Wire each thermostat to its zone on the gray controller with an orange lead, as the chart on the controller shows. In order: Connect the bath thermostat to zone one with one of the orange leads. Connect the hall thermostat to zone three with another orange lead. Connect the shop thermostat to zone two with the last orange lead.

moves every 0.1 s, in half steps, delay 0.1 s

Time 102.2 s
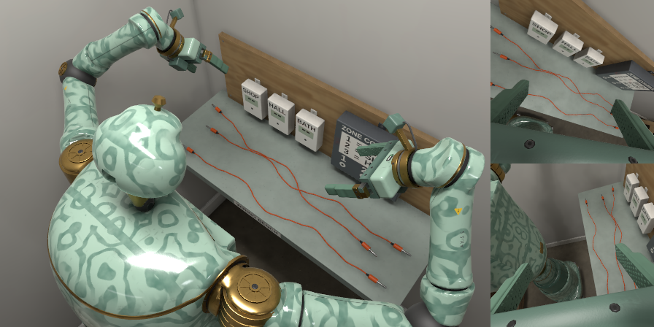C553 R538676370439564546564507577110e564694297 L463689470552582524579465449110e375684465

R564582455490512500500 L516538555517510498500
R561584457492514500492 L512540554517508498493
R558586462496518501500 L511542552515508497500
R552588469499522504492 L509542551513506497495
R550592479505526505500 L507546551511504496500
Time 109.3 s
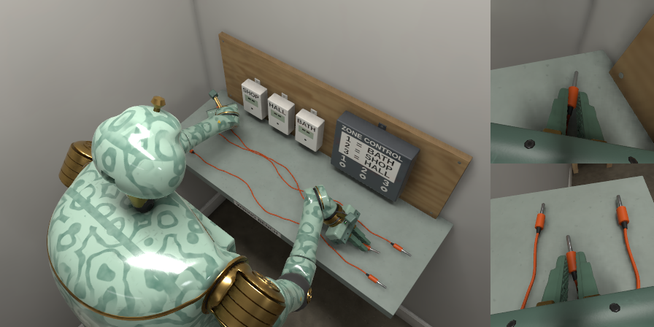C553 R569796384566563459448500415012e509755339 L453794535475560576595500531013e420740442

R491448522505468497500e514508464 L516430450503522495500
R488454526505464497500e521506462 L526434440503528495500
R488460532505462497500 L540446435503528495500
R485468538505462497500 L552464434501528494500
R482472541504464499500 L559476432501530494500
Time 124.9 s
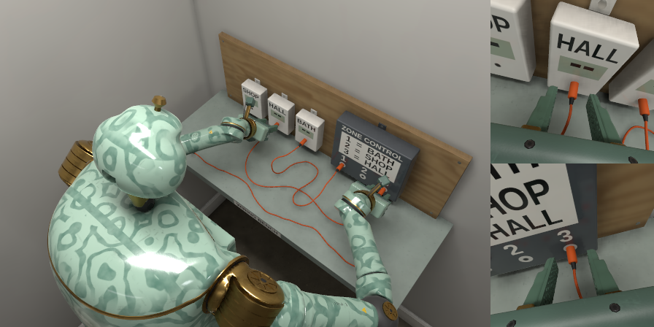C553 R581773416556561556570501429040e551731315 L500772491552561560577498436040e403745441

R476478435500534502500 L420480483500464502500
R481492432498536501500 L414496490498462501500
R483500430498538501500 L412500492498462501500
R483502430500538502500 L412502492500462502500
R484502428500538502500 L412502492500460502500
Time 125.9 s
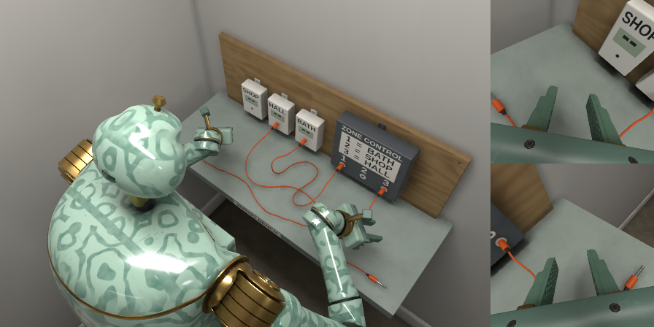C553 R571769381576564512515501401040e538745305 L458768485506563578600498494040e390757420

R486514429498538501500 L412510492498460501500
R489524432498540501500 L413520496497462503500
R492534439500538502500 L420530500498462501500
R496546446500538502500 L429544506498462501500
R502554455500536502500 L438556510498464501500
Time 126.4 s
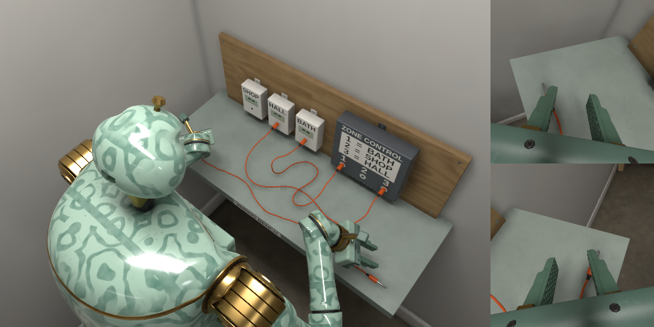C553 R568775364574566487482501402040e524754302 L436773484479564574596499528040e388760409

R505556470500530502500 L454558514500470502500
R506552481500522500500 L468552515500478500500
R505532489500512500500 L484532509500488500500
hold
hold
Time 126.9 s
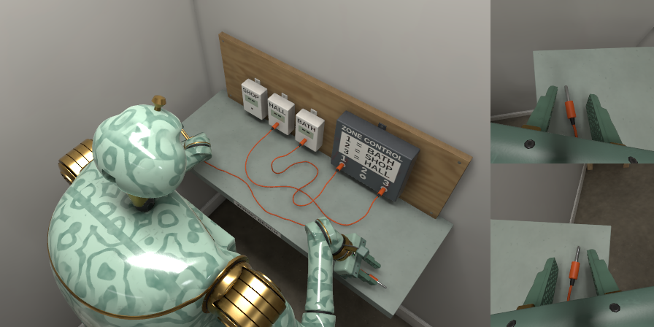C553 R569786358570566472462500407040e519757303 L427785487465564568589500547040e388761407

hold
R501520504 L506520501
R503540507 L509540504
R503546505 L507546504
R503536503 L506540501
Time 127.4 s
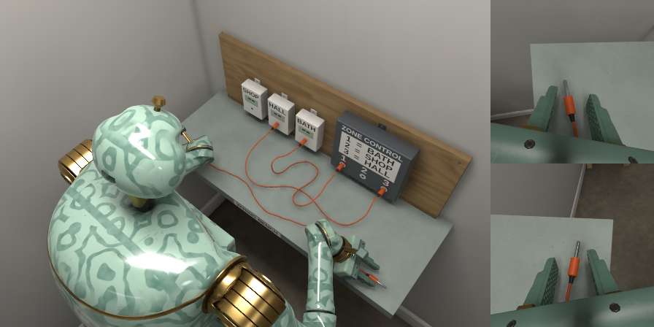C553 R569792358570566472462500407040e519756304 L428790488464564568588500547040e389761408

R501526502 L502530499
R500518502 L500518498
L500508500
hold
hold
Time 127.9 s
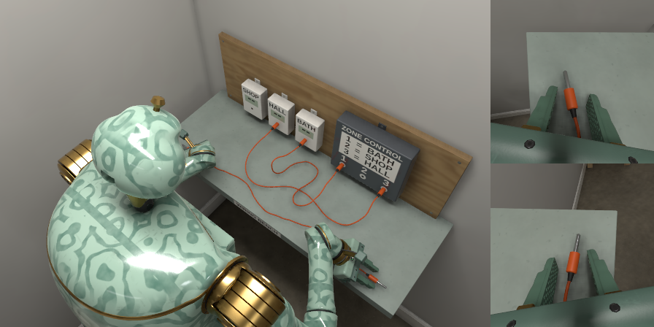C553 R570796359570565472462500407040e520756304 L428795488464564568589500547040e389761408

R500506500500500502460 L500504500498500500460
hold
hold
hold
hold
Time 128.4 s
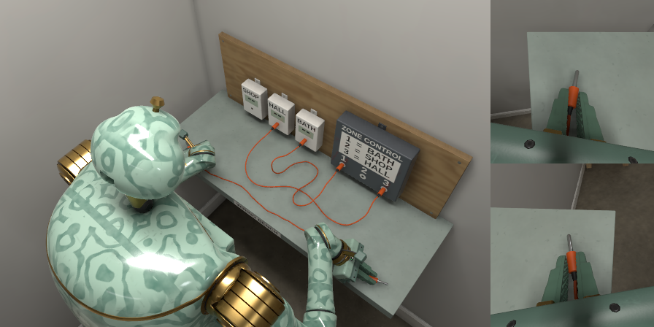C553 R569796358570565471462499407012e520756304 L428795488464564568588500547012e389761408

hold
R502480509502496500500e511494496 L509482506500504500500
R504454517502490500500 L518462510500510500500
R505432524502480500500 L524448514500522500500
R500428527502470500500 L524450514500530500500
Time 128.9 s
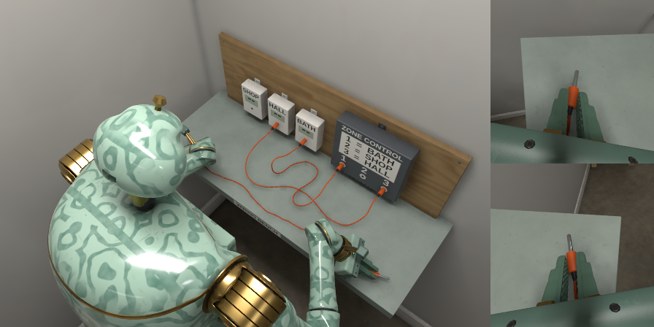C553 R570791361571566475467500406012e522755304 L431791489468565569591500542012e389761409

R499430533502464499500 L527456515500536500500
R496438542500464498500 L534462514500536500500
R496448552500464498500 L540466515500536502500
R494456562502464500500 L543470518500536502500
R490470570502462500500 L545476519500538500500
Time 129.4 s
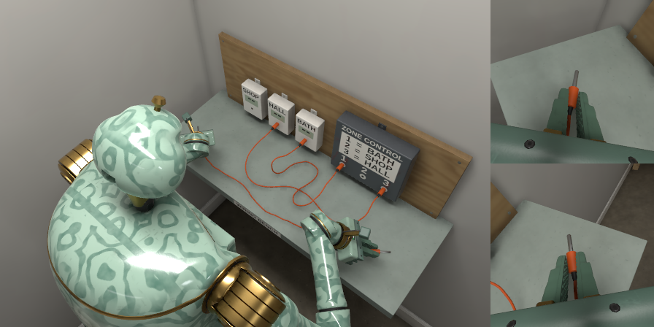C553 R569774372575566499498501400012e529751302 L439780493490565576599502512012e382757416

R487482573502462500500 L547482517500538500500
R485490574502462500500 L549488518500536500500
R484496576502464500500 L549494518500536500500
R486500577502464500500 L552496516500538500500
R484500576502462500500 L552498516500538500500
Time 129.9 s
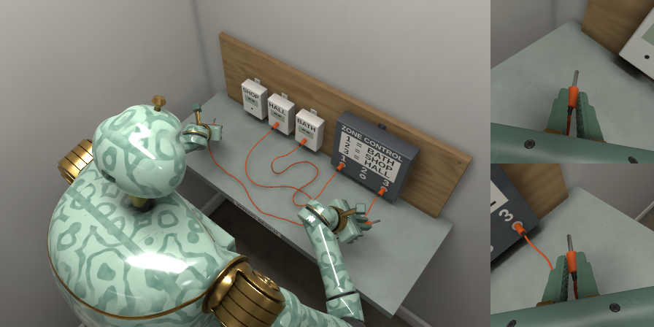C553 R566771392571566524530502405012e538745308 L452777498514565575598503479012e378751427

R484500576502462500500 L552500516500538500500
R484502576501462502500 L550500516502536500500
R486506577501462502500 L550500516502536500500
R489512575502462500500 L551502518500538500500
R493522572502464500500 L551502520500538500500
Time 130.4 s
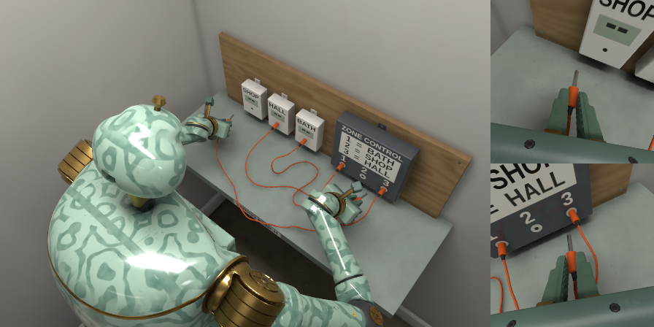C553 R562772412559566547560503420012e544739315 L465777502537564567586504449012e377744438

R499532566501468502500 L548504522500534500500
R503534548501480502500 L543508520500522500500
R505530530 L535508518500510500500
R503520515 L521504509
hold
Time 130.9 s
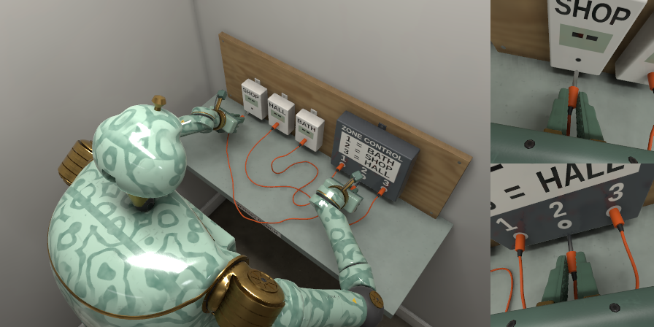C553 R563780425548566557574504433012e546736322 L476779507549565558574504433012e382739445

hold
L498500500
hold
L500500502
R503498507 L503496507
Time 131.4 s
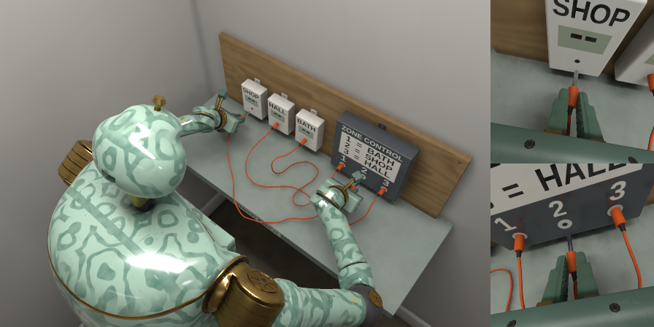C553 R563780425548566557574505432012e545736323 L476779508549565558574504433012e383739445

R505498513 L506494512
R509498516 L509496512
R511498515 L509498512
R511498513 L510500511
R511498513 L512500511
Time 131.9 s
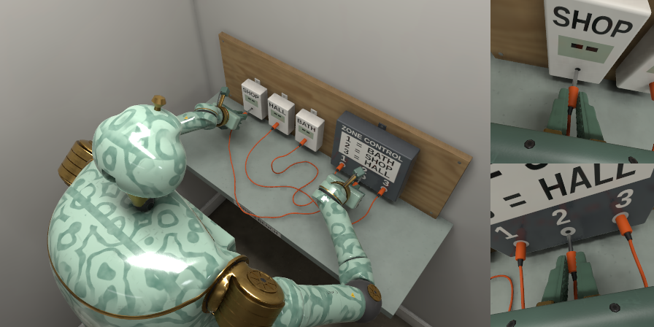C553 R565780428548566557573505432012e545736326 L478778511549565558574504433012e385738447

R513498513 L513498513
R515498516 L515498516
R515500516 L514498518
R516498518 L518498521
R521498523 L519500523
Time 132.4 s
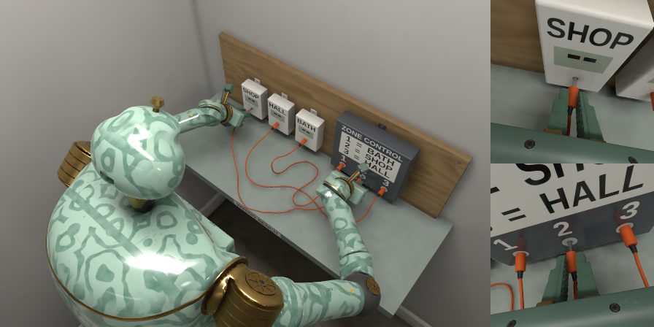C553 R568780431548567557574505432012e545734329 L481778514549565558574504433012e390737448

R523498526 L519500523
R526498531 L522500528
R529498533503500497500 L524500528
L519500523
L514500518
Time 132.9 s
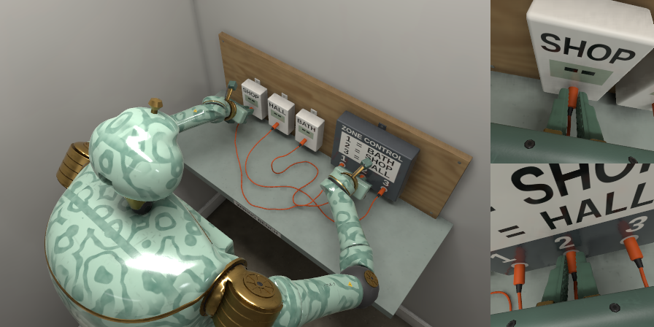C553 R571780434548568556574504433012e545732333 L484778516548566557574504433012e395736449

R509498512 L507500512
R503498507 L503500507e492508492
R500498502 L500500502
R498498500 L498500501
L498500501
